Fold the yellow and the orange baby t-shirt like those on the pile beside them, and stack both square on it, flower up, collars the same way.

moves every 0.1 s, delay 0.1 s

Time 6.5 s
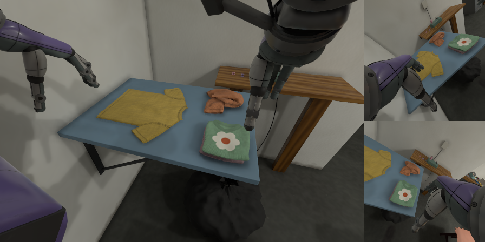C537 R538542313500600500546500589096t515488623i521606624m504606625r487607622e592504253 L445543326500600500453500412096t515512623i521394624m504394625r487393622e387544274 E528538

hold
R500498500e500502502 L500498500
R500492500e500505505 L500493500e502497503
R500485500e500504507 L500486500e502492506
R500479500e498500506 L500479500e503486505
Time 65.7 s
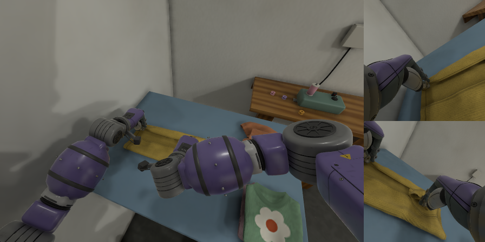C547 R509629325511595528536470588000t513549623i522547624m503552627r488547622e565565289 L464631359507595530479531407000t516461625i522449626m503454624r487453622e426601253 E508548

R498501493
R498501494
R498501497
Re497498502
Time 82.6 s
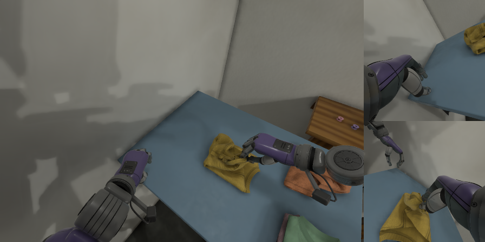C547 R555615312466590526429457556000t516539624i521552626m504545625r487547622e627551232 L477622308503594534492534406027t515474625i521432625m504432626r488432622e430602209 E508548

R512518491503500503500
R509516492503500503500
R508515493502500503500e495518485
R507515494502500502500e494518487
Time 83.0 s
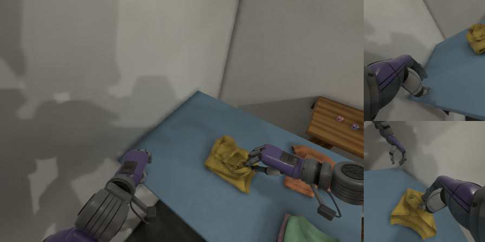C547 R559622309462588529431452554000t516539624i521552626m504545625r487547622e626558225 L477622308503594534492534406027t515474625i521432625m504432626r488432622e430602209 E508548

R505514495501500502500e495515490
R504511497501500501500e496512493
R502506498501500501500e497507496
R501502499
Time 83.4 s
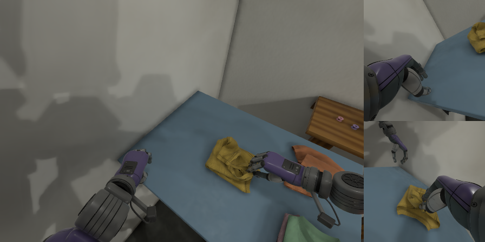C547 R561626307461587531432450553000t516539624i521552626m504545625r487547622e624563222 L477622308503594534492534406027t515474625i521432625m504432626r488432622e430602209 E508548

hold
R500501500
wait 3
R501500499t505542475m501489493
R502499497t504532483i498481491m500496496r500505500
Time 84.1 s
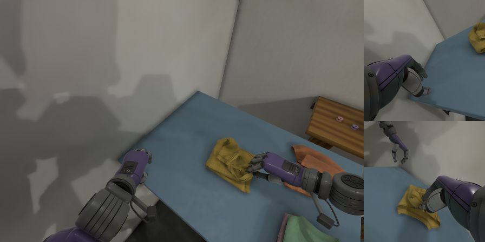C547 R561627307460586531432450553000t516539624i521552626m504545625r487547622e624563222 L477623308503594534492534406027t515474625i521432625m504432626r488432622e430602209 E508548

R503499496t501508495i500500497m500511499r499514501e500500495
R504499496t499488500i500513499m500526503r500517500e500502494
R504500497t499483500i499517499m500522501r500517500e500502494
R503500497t499480502i499517500m501516501r501512499e500501495
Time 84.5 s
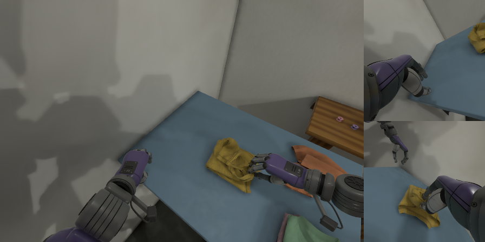C547 R563626306460586531432450553009t516536623i521559625m504562626r487561622e624563220 L477622308503594534492534406027t515474625i521432625m504432626r488432622e430602209 E508548

R503499497t500491501i499508500m500504499e500499495
R503499496i500501500e500499495
R504496496499500499500t500501500e502495495
R504493495498501498500e503492495
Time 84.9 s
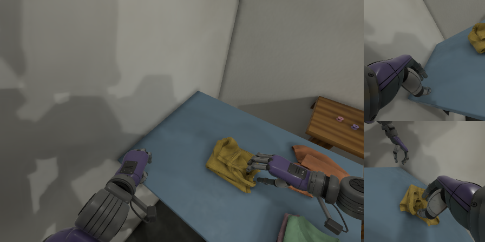C547 R564626304461587531432450554033t515523624i521571625m504570625r488570621e625562218 L477622308503594534492534406027t515474625i521432625m504432626r488432622e430602209 E508548

R506491495498502497500t500501500i500499500
R507490493498502497500
R507488492498502497500
R507487491497503497500
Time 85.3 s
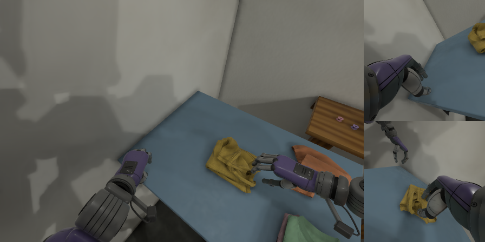C547 R567622302465589529431454557031t515524624i521570625m504570625r488570621e627555216 L477622308503594534492534406027t515474625i521432625m504432626r488432622e430602209 E508548

R508486489496505497500
R509485487496507497500
R508485486496508496500
R507486486496507496500
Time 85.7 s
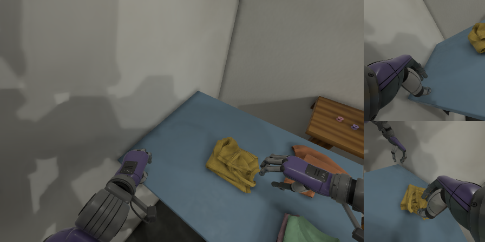C547 R570617297470592527434460563031t515524624i521570625m504570625r488570621e629545214 L477622308503594534492534406027t515474625i521432625m504432626r488432622e430602209 E508548

R508486486495507496500
R510487485495508496500
R511486484496509496500
R511488483496509496500
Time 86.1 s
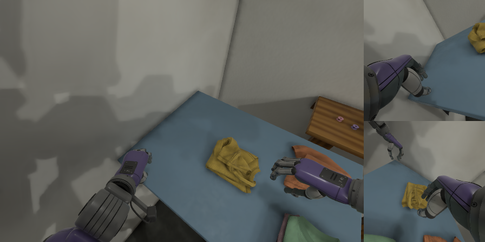C547 R574611291480595524440469574031t515524624i521570625m504570625r488570621e630527211 L477622308503594534492534406027t515474625i521432625m504432626r488432622e430602209 E508548

R511490484495509496500
R512491485494509497500
R511492486494509497500e494470498
R511493487495508497500e493471500
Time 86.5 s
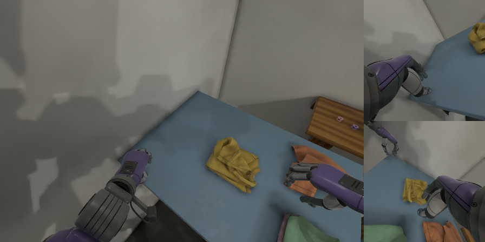C547 R580606284488598519449478583031t515524624i521570625m504570625r488570621e628515208 L477622308503594534492534406027t515474625i521432625m504432626r488432622e430602209 E508548

R510493488495508498500e492473503
R510494489495508498500e493475501
R509495490496507498500e493479502
R509497491496506498500e493482504
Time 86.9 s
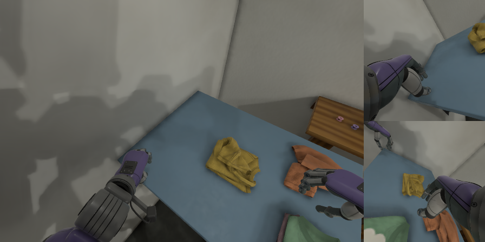C547 R584604279493599513459486590031t515524624i521570625m504570625r488570621e625504209 L477622308503594534492534406027t515474625i521432625m504432626r488432622e430602209 E508548

R508498492496505498500e494485503
R507498494497505498500e495488503
R505499496
hold
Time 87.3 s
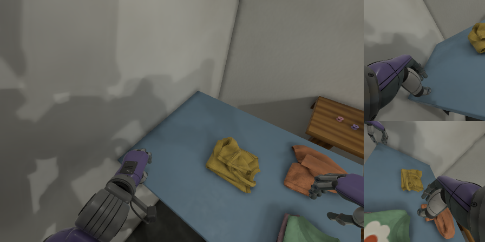C547 R587603276497600509466491593031t515524624i521570625m504570625r488570621e623499210 L477622308503594534492534406027t515474625i521432625m504432626r488432622e430602209 E508548

hold
L501500500
L504498502500502500500t500504500i500496500m500496500r500495500
L508497504499505500500
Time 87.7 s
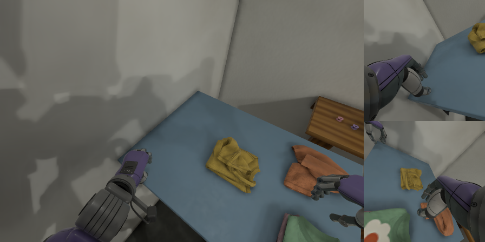C547 R588603276497600509466491593031t515524624i521570625m504570625r488570621e623499209 L477622308503594534491534406028t515475625i521431626m504432626r488431622e430602210 E508548

L511496506499507501500
L513495506498508501500
L515495506498508500500
L518494507498509500500
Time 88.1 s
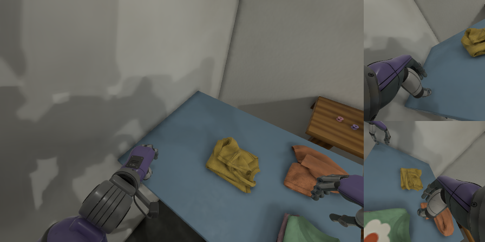C547 R588603275497600509466491593031t515524624i521570625m504570625r488570621e623499209 L483620310506595532481532407035t514478625i521428626m504428626r488427622e428603217 E508548

L519494507498510501500
L520494508498511501500
L522495508498512500500
L523495507498512500500
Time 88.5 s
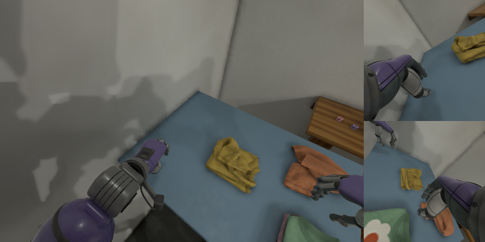C547 R588603275497600509466491593031t515524624i521570625m504570625r488570621e623499209 L491618313509596528467529410035t514478625i521428626m504428626r488427622e428605228 E508548

L525496507498513501500
L525496507497513501500
L526497507497514501500
L527498506497513500500
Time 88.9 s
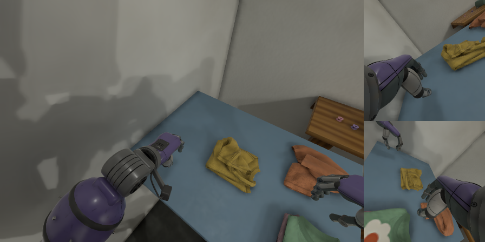C547 R588603275497600509466491593031t515524624i521570625m504570625r488570621e623499209 L502617316512597522450525417035t515478625i521428626m504428626r488427622e430605241 E508548

L528499505498514500500
L528500504498514501500
L529501502499514501500
L529501501499513501500
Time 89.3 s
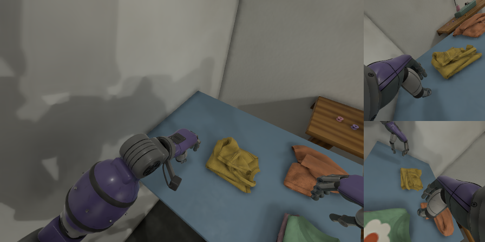C547 R588603275497600509466491593031t515524624i521570625m504570625r488570621e623499209 L514617318515597517434522428035t515478625i521428626m504428626r488427622e435604252 E508548

L528502500499512501500
L527502499499512501500
L527503499499512501500
L525503501499512501500
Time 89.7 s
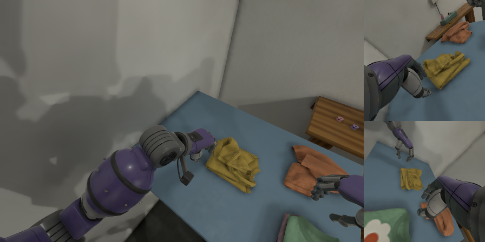C547 R588603275497600509466491593031t515524624i521570625m504570625r488570621e623499210 L525618317515598513422520441035t515478625i521428626m504428626r488427622e441603260 E508548

L522503502499511501500
L519504502499509501500
L517504503499508501500
L515506503499507500500
